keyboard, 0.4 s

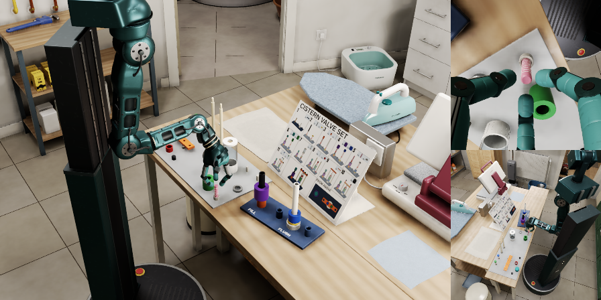R -51 1336 1683, 0 100 0, -90 0 43, 25, tips 0 -21 153, 18 10 152, -18 10 153. Base. Camera 1431, -1 58 81, 100 1 0

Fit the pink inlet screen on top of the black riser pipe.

> f16 x11 thumb 0 4 1 index -2 -1 1 middle 2 -1 1
